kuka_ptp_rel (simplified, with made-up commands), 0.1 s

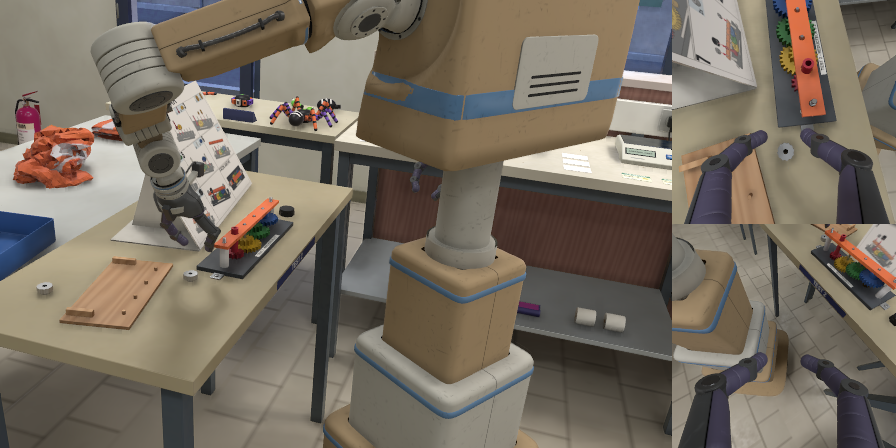R joints 35 56 -68 123 -51 -11 131, 225 -140 131, -4 64 -77, 100 6 -1, 38, tips 0 -27 146, 0 27 146. L joints 40 67 -73 95 -39 -2 137, 348 350 69, 24 -40 -88, -86 -52 0, 38, tips 0 27 146, 0 -27 147. Torso joints 614. Base. Camera -659 856 594, 70 -59 -39, -62 -78 7

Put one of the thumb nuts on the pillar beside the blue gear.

R: GRIP(38.0)
L: PTP_REL {A1 -2.46, A2 0.97, A3 0.31, A4 1.46, A5 3.62, A6 -1.60, A7 2.52}
L: GRIP(37.5)
